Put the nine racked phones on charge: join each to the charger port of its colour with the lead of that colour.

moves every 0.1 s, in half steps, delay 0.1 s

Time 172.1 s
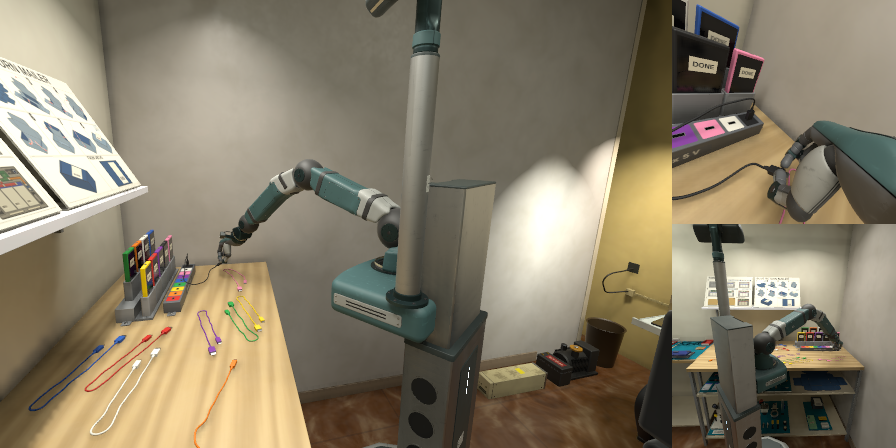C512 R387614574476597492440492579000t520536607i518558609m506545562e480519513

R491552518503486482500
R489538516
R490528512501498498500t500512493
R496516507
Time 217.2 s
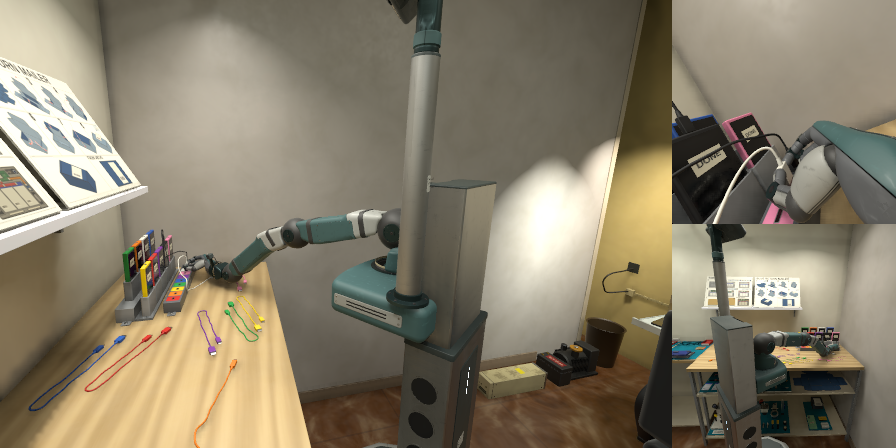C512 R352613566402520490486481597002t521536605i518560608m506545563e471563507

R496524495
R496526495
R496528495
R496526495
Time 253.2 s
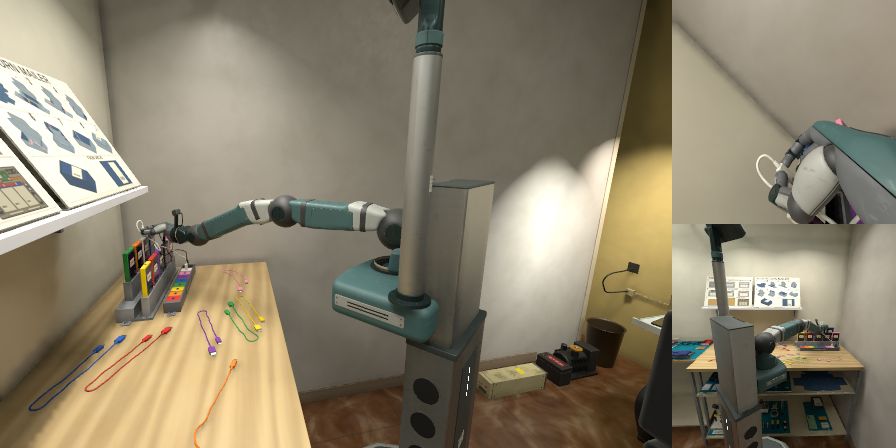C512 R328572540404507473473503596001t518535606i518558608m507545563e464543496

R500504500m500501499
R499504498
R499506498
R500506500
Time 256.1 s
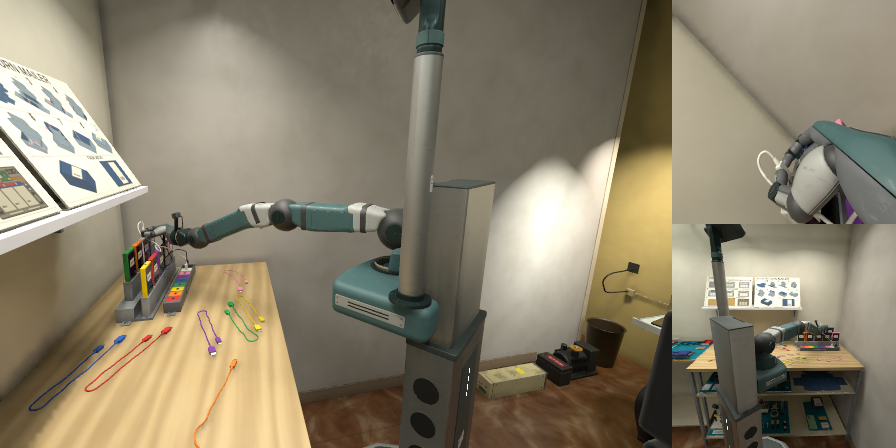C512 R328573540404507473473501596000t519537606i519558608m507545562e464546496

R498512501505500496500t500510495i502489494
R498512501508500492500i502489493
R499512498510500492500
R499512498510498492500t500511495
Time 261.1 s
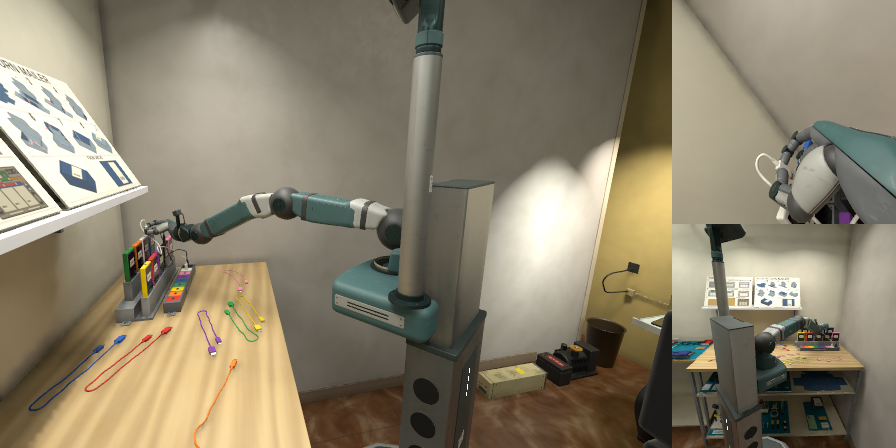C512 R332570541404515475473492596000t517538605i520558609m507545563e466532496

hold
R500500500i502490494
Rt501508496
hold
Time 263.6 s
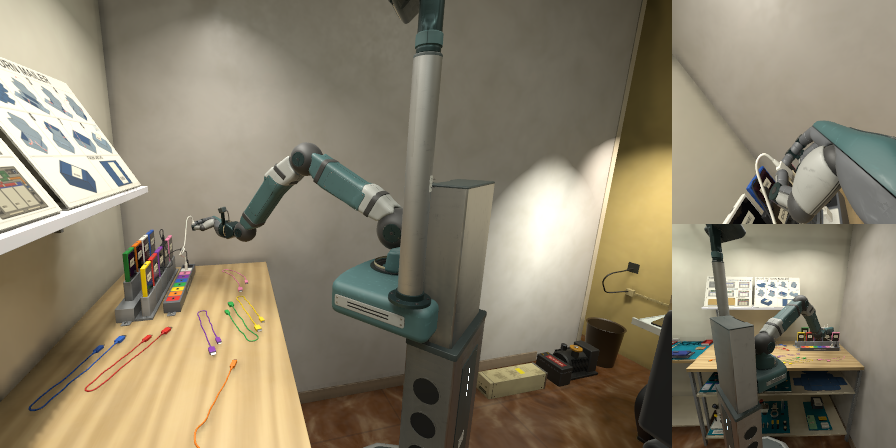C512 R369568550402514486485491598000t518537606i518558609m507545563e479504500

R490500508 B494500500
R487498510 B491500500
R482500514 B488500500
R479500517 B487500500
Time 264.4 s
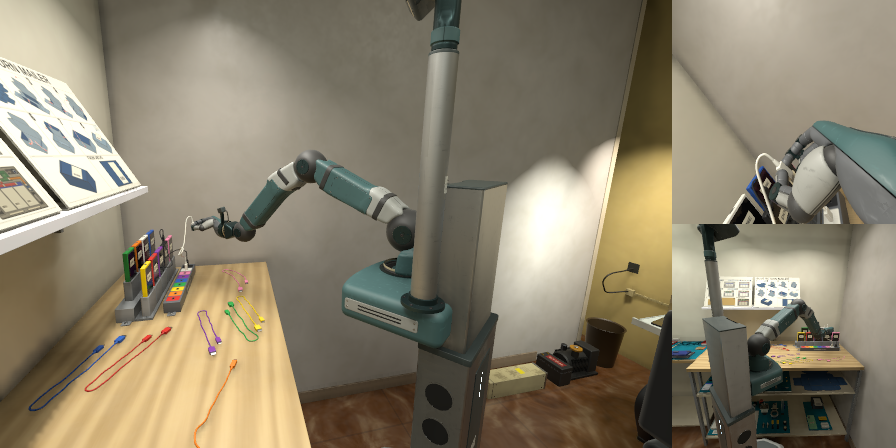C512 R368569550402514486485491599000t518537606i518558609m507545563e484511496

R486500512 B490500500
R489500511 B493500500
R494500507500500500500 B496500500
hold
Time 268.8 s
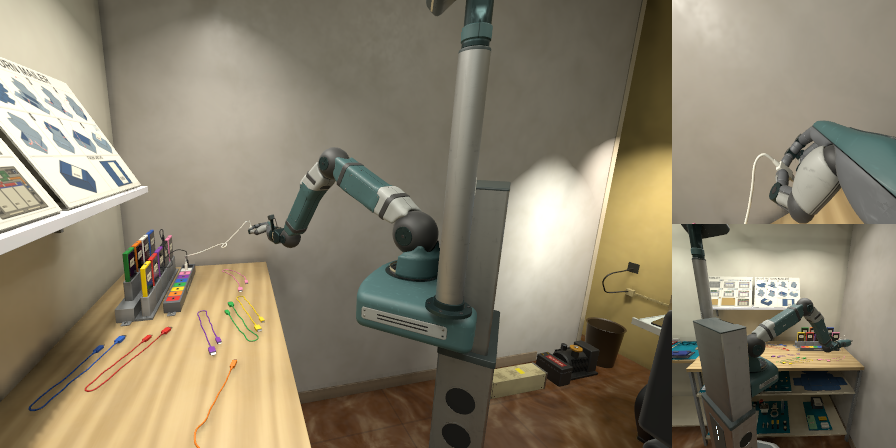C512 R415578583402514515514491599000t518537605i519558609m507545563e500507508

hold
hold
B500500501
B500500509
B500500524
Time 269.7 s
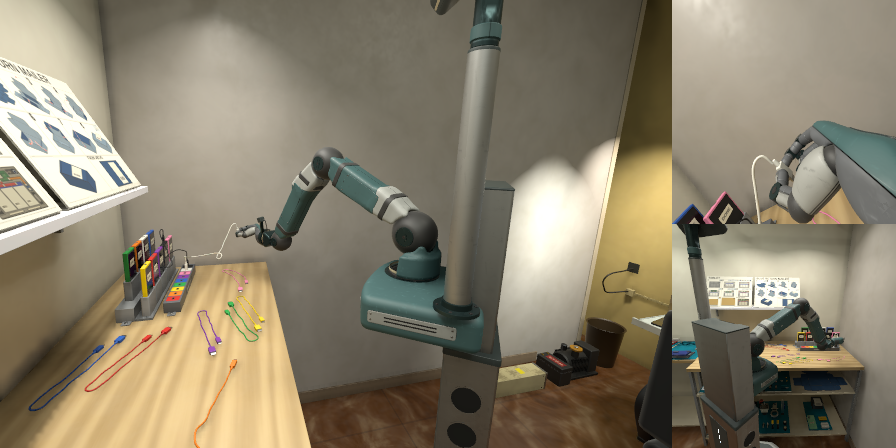C512 R401579566401514505503491600000t518537605i519558609m507545563e494507501

B500500569
R500500500 B500500565
B500500557
B500500545
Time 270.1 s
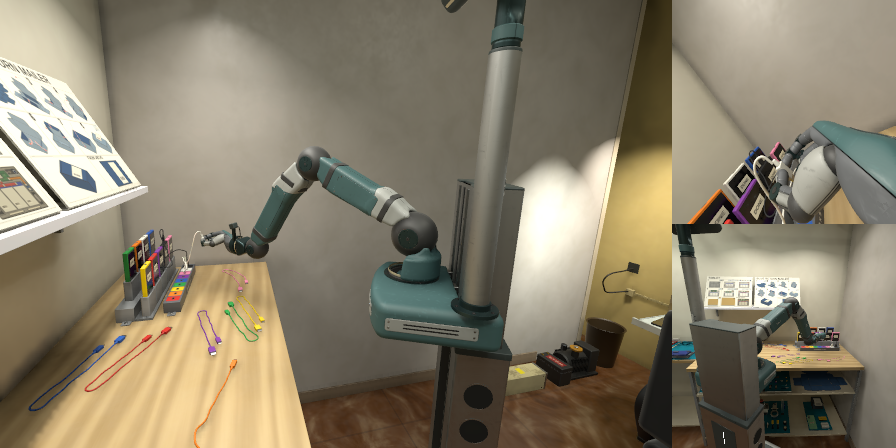C512 R381579530402514484483491598000t518537605i519558609m507545563e485507485

B500500529
R500500502 B500500513
R501500504
Rt502508496
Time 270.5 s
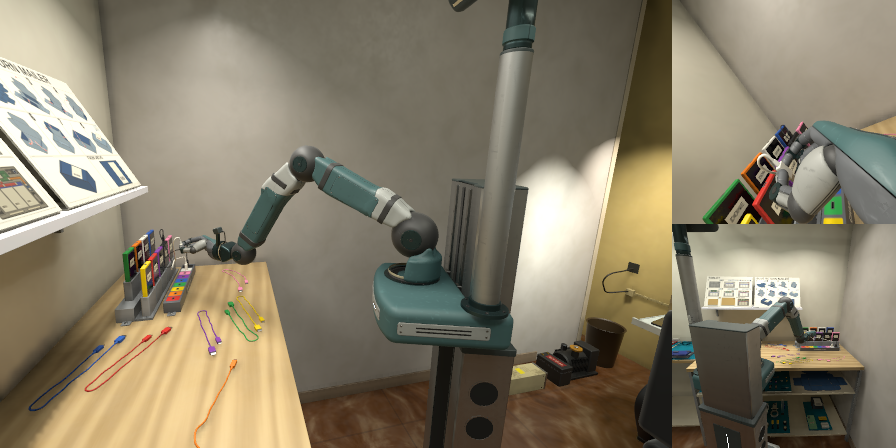C512 R373579512404514475474491596000t518537605i519558609m507545563e482507477

hold
hold
R500500500
R503500507500500500500
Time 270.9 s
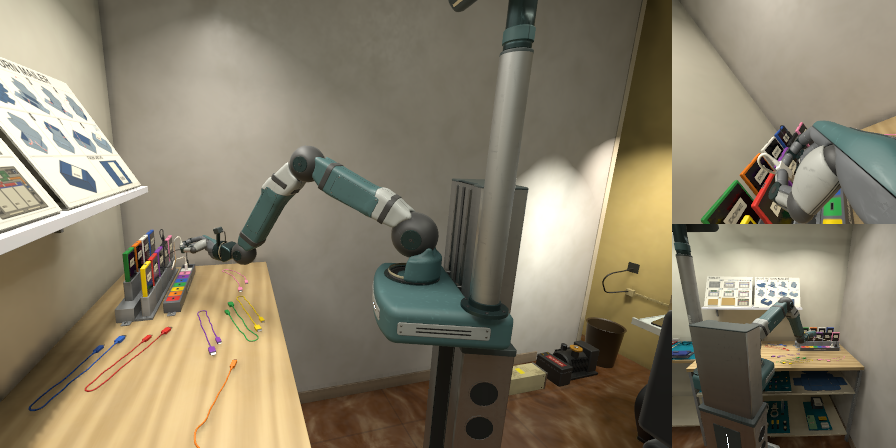C512 R374579513404514475474491596000t518537605i519558609m507545563e482507478

R511500528500504500500
R521500554500508500500
R529500578500512500500
R537500592500516500500
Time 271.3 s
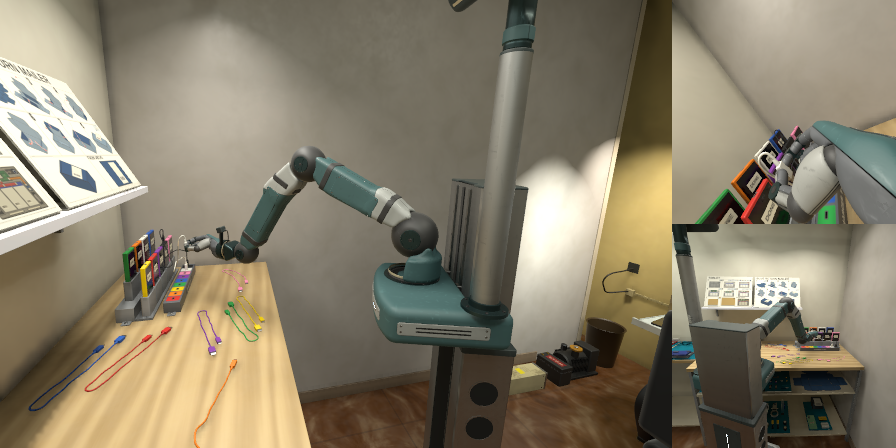C512 R377579521403514480479491597000t518537605i519558609m507545563e483507482

R542498595500516500500
R546498595500516500500
R551500594500516500500
R553500592500516500500
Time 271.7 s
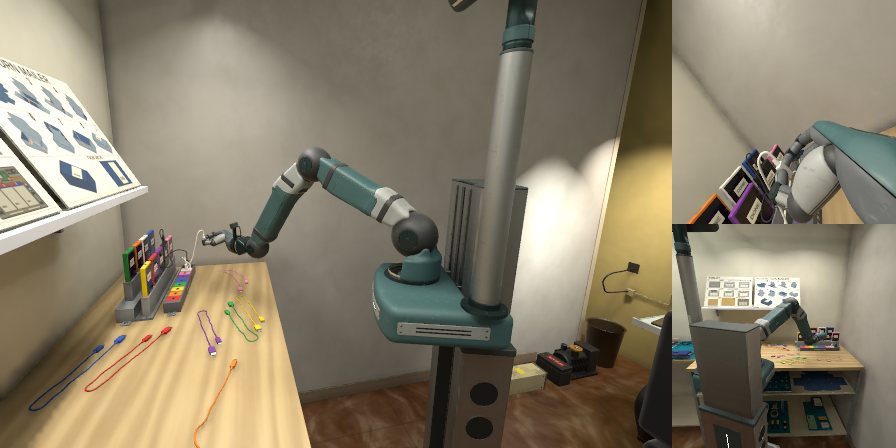C512 R384578539402514490489491599000t518537605i519558609m507545563e487508488

R555500591500516500500
R558500589500516500500
R562500590500516500500
R564498586500516500500
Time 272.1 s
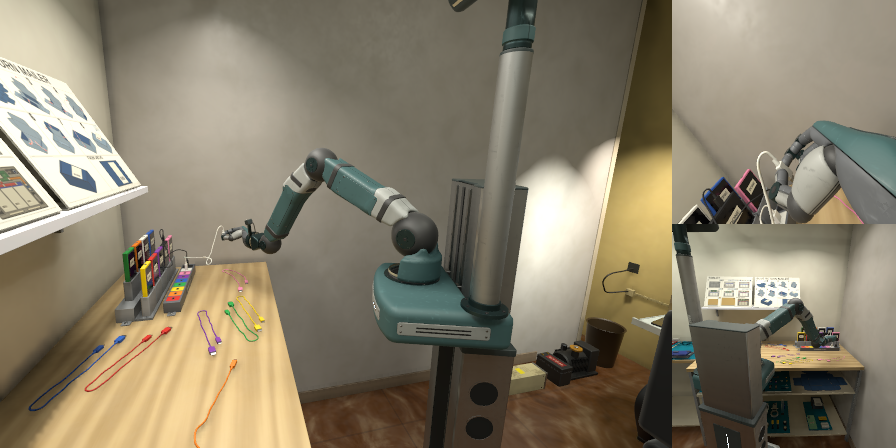C512 R397579561401514503502491600000t518537605i519558609m507545563e493508497

R567498585500516500500
R565498580500516500500
R557500567500514500500
R544500550500510500500
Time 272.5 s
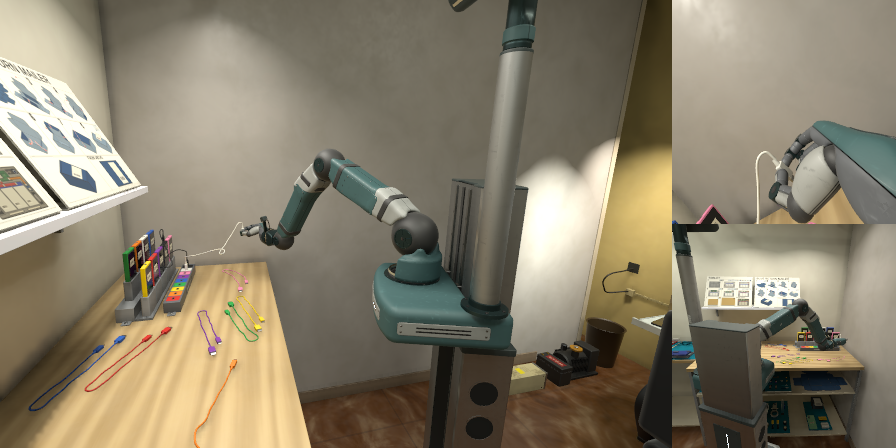C512 R411578579402514515514491599000t518537605i519558609m507545563e498508503

R526500527500506500500
R510500510
hold
hold
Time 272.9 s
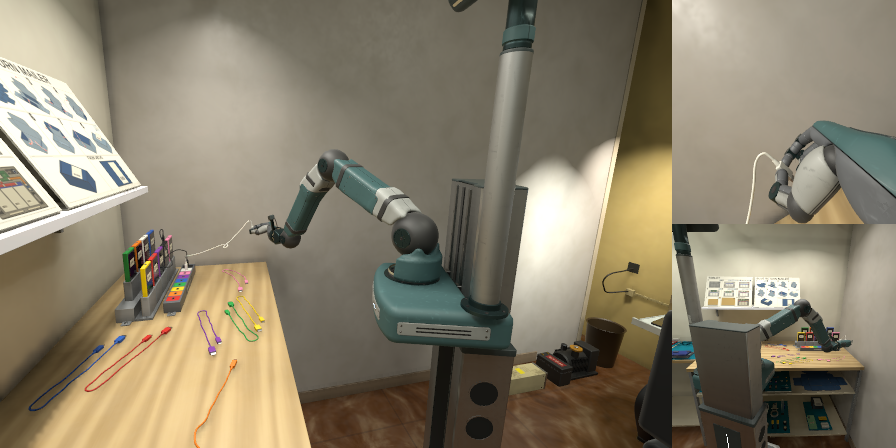C512 R415578584403514518517491598000t518537605i519558609m507545563e500509505

B500500502
B500500512
B500500528
R499500496 B500500545
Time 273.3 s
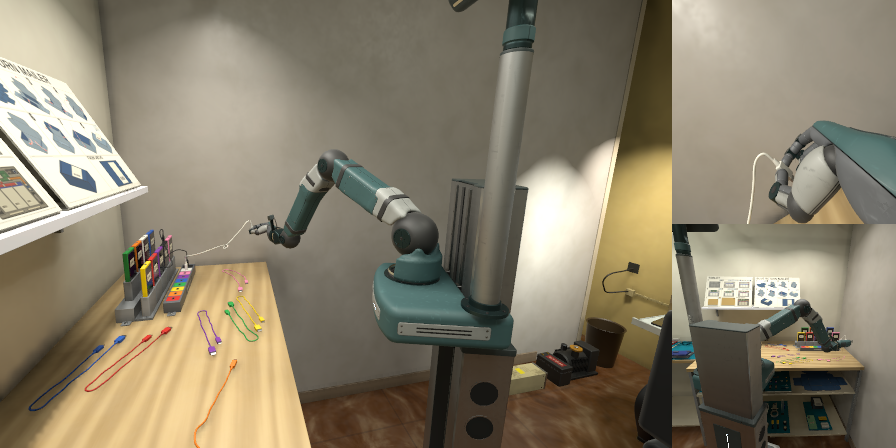C512 R413579580402514516515491598000t518537605i519558609m507545563e498509502

R497498495 B500500557
B500500563
B500500562
B500500555
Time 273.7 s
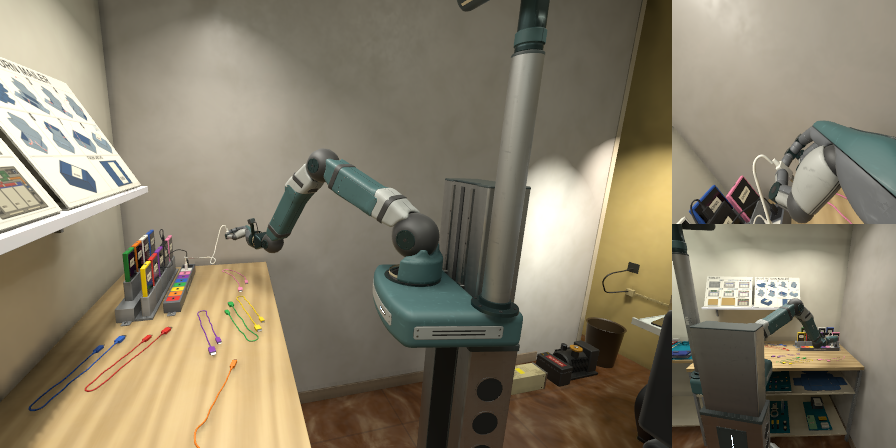C512 R392578552401514499498491600000t518537605i519558609m507545563e489508489

B500500543
B500500526
R501500503 B503500509
B514500499
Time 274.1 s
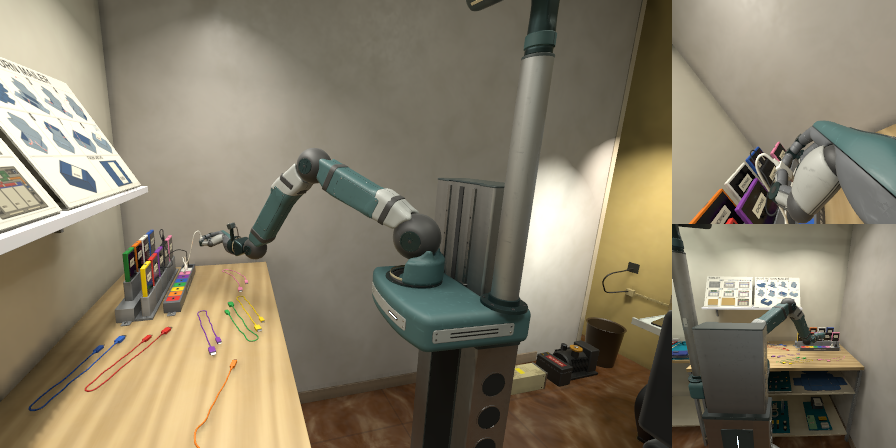C512 R381578532402514488487491599000t518537605i519558609m507545563e486508482

R499502502 B530500498
B542500499
B544500500
B536500500
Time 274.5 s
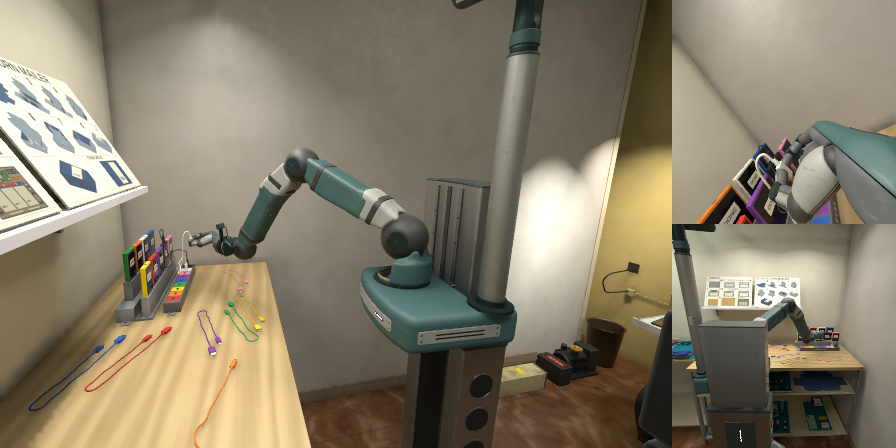C512 R371579530402514489487491599000t518537605i519558609m507545563e475509480

B520500500
hold
hold
R503498499
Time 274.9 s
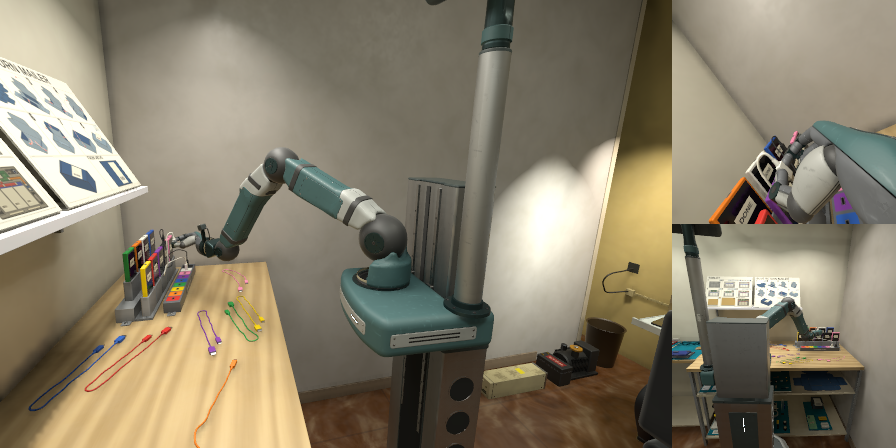C512 R361578528402514489487491599000t518537605i519558609m507545563e465509478

hold
hold
hold
hold
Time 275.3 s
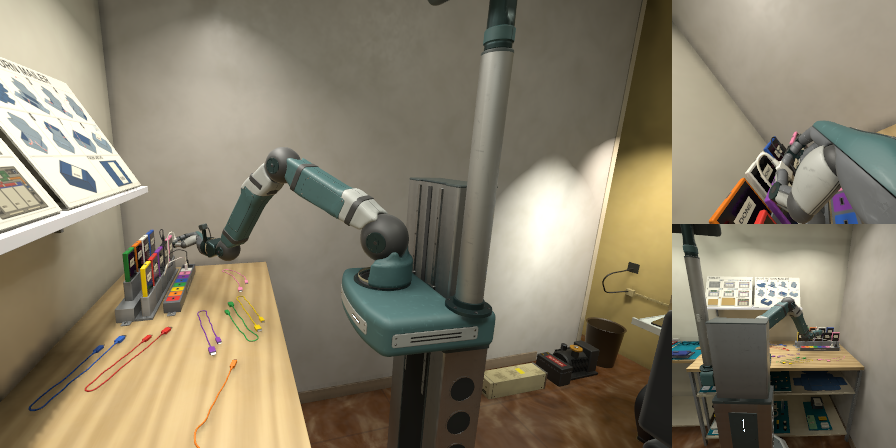C512 R361579528402514489487491599000t518537605i519558609m507545563e465509478

hold
hold
hold
hold
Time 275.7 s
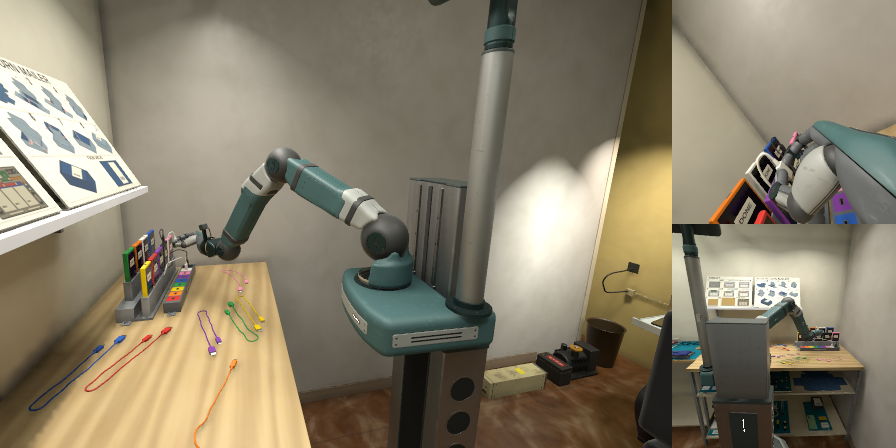C512 R361578528402514489487491599000t518537605i519558609m507545563e465509478

E492500
E469500
E436500
E403500
E379500
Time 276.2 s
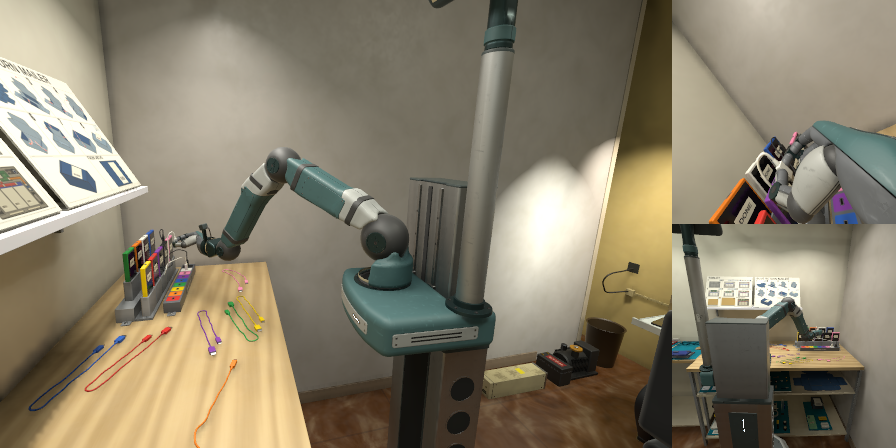C512 R361578528402514489487491599000t518537605i519558609m507545563e465509478

E369500
E375500
E397500
E432500
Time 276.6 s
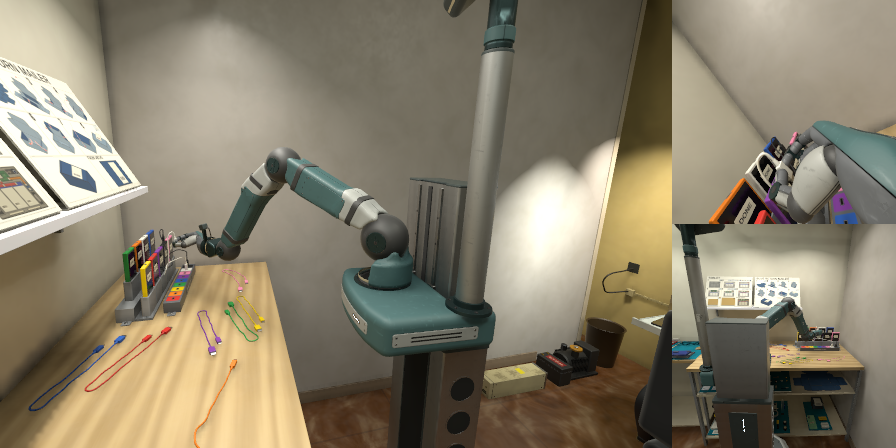C512 R361578528402514489487491599000t518537605i519558609m507545563e465509478

hold
hold
hold
hold
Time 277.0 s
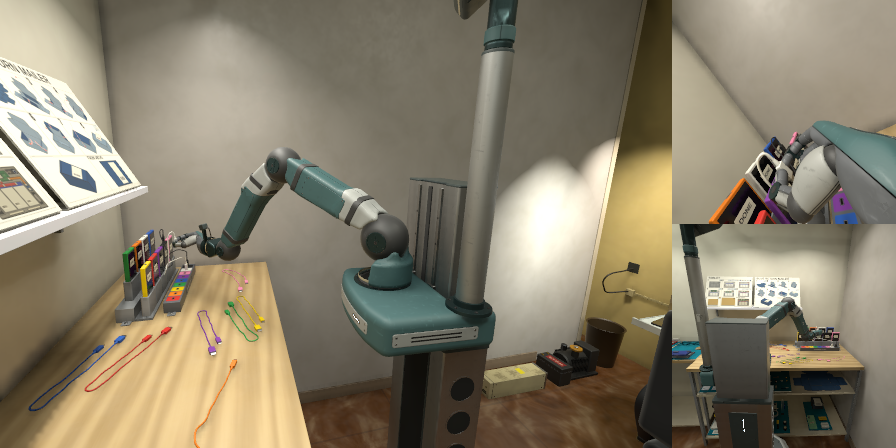C512 R361578528402514489487491599000t518537605i519558609m507545563e465509478

hold
hold
R500472500
R498444501
R488430503498500501500
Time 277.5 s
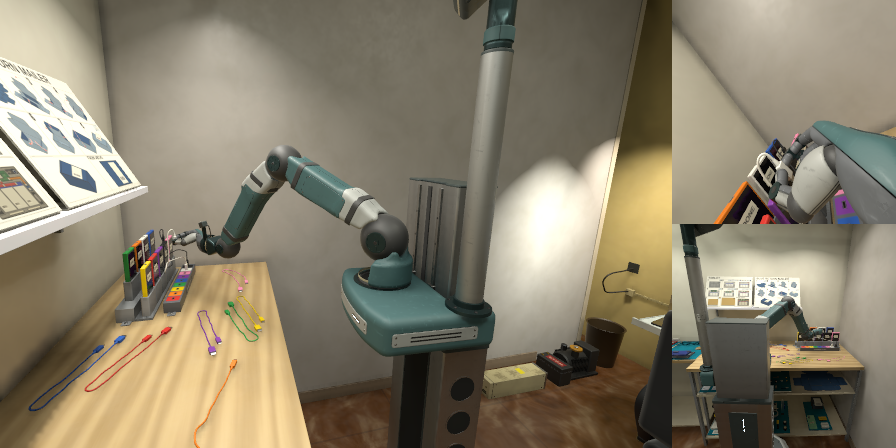C512 R361573528402514489487491599000t518537605i519558609m507545563e467505477

R470436506497498503500
R440456512493498505500
R418478517490496507500
R407492517491496508500
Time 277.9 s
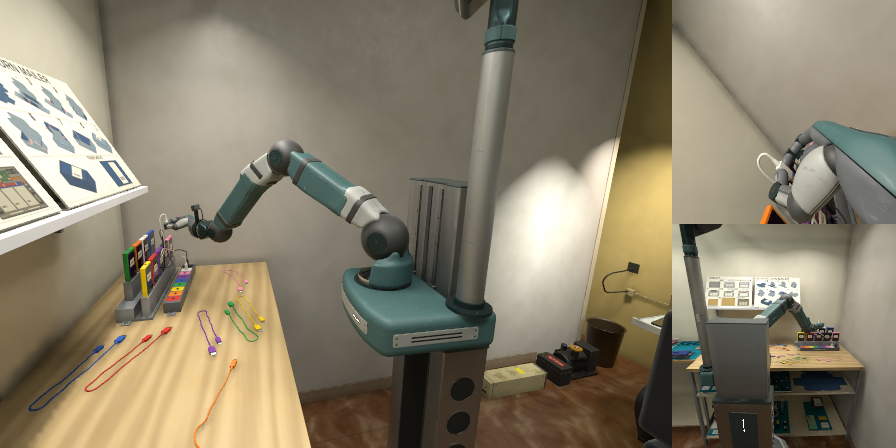C512 R352563530402511487486495599000t518537605i519558609m507545563e467504476

R409500517491496508500
R430516514492498508500
R454534509495498504500
R475544502
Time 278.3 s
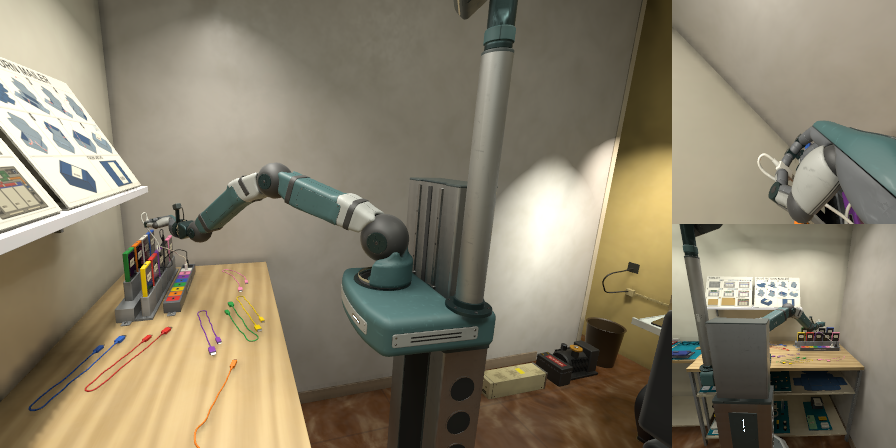C512 R335564533401505484484500599000t518537605i519558609m507545563e460519477

R489544500
R496528502
hold
hold
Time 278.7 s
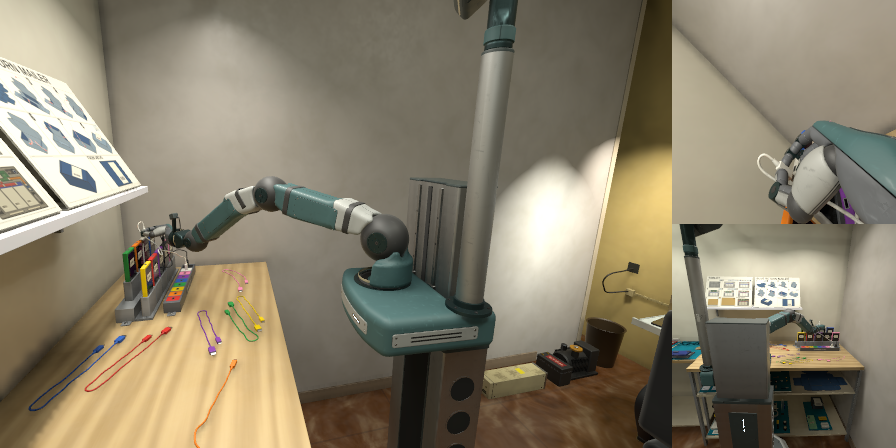C512 R332571533402505483483500599000t518537605i519558609m507545563e457528478

hold
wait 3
R493502509499500503500i502489494
R484502520498502505500t501509496
R480504526498502505500
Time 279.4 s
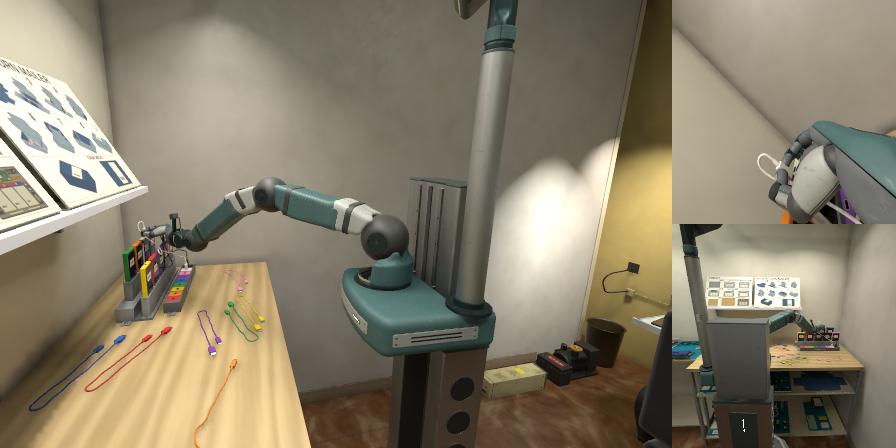C512 R331571534401503484484501599000t518537605i519558609m507545563e456532479

R482502525497502503500
R489502520
R495500513499502503500
hold
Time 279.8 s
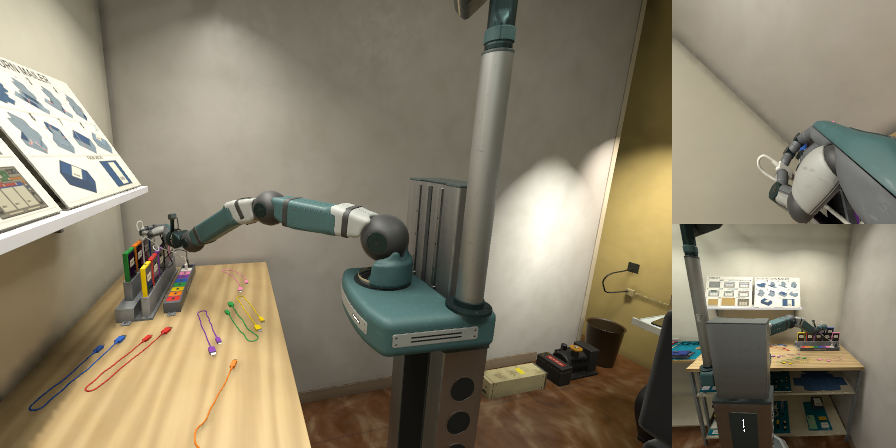C512 R328572539401501485485502599000t518537605i520558609m507545563e456539480

hold
R500504500
R500508500
R500508500500500500500
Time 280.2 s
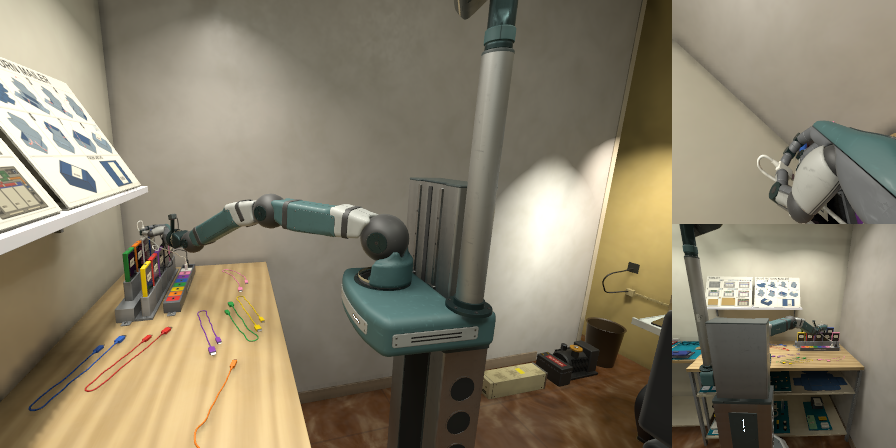C512 R328572539401500485485502599000t518537605i520558609m507545563e456541480

R500506500
R500508500
R500510500
hold
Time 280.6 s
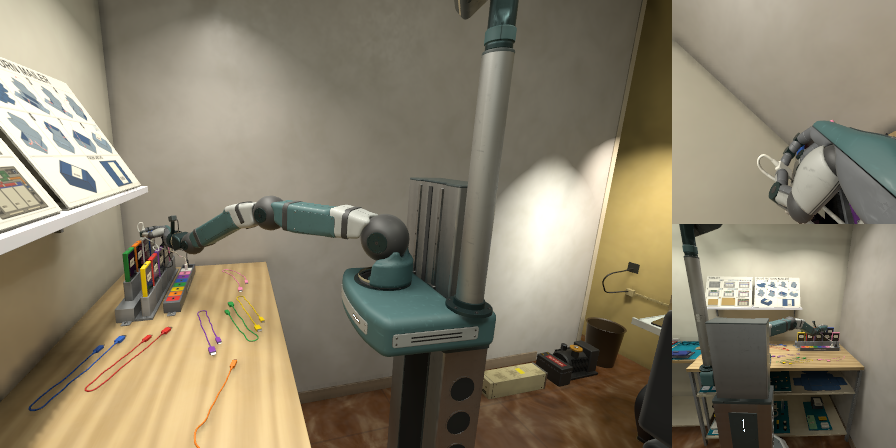C512 R328573539401500485485502599000t518537605i520558609m507545563e456542480

hold
hold
R497502499
R499498498
R499496498
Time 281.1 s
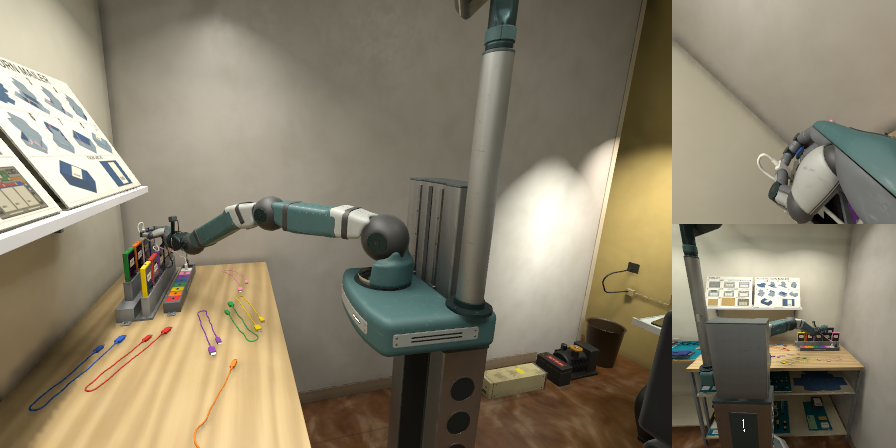C512 R328573539401500485485502599000t519537605i520558609m507545563e456542480

hold
R499502498
R501506497
R502508499
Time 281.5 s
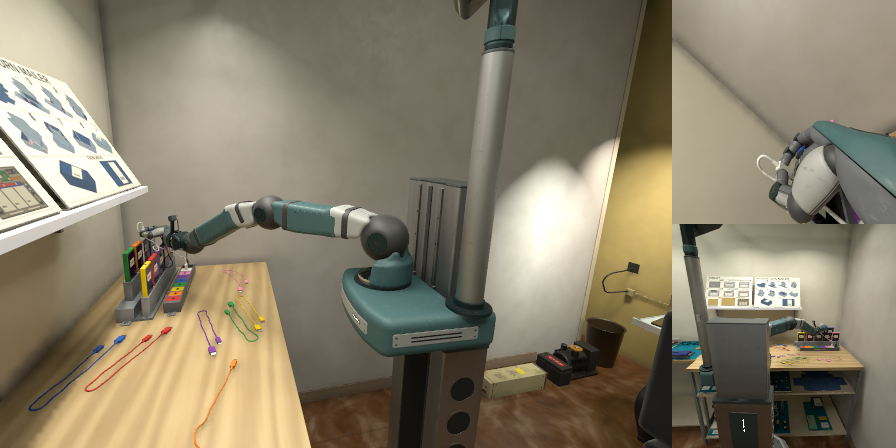C512 R328573539401500485485502599000t518537605i520558609m507545563e456542480

R500508500
R498510501
R500512500
hold
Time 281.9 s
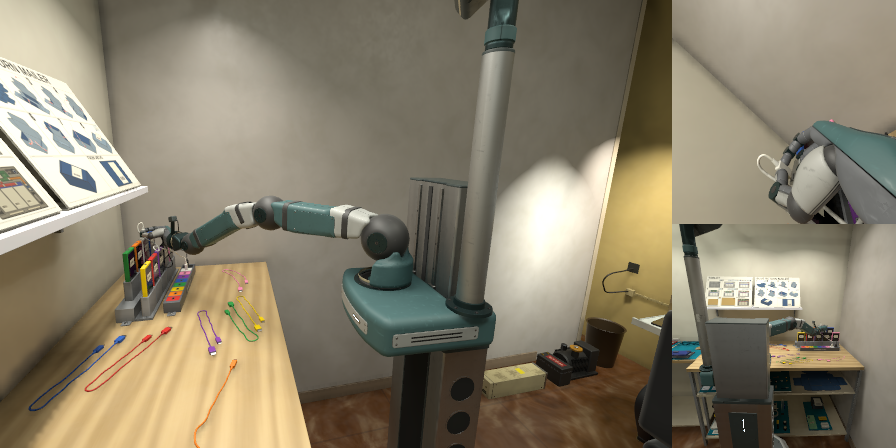C512 R328573539401500485485502599000t518537605i520558609m507545563e455542480

hold
R497510499
hold
hold
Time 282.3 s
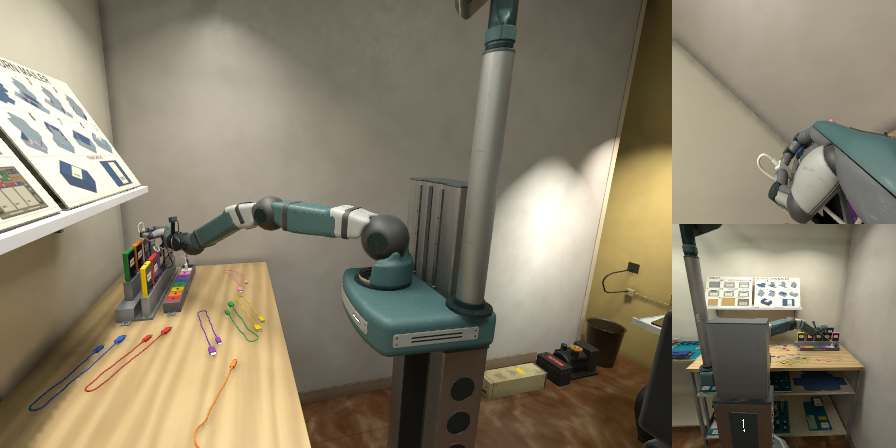C512 R328574539401500485485501599000t519537605i520558609m507545563e455542480

hold
R498512501t501513493i501486491
R496514502t501514492i501485490
R494516502
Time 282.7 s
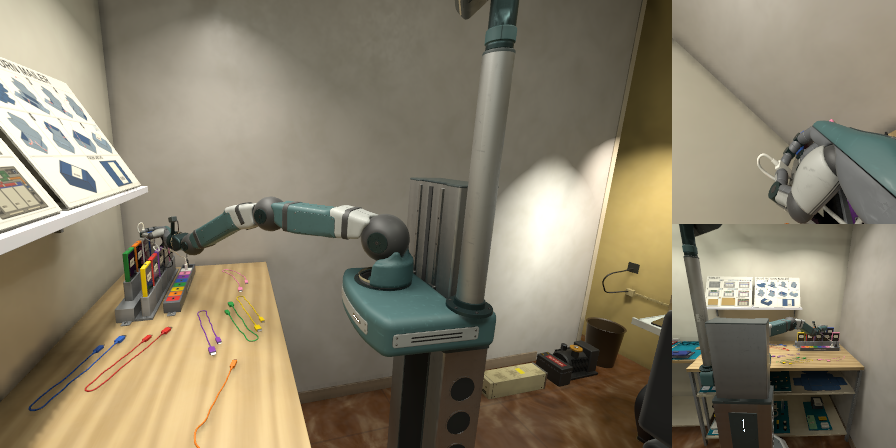C512 R328574539401500485485501599000t519537605i520558608m507545563e455543480

R494516500
R494516500
hold
R498516501
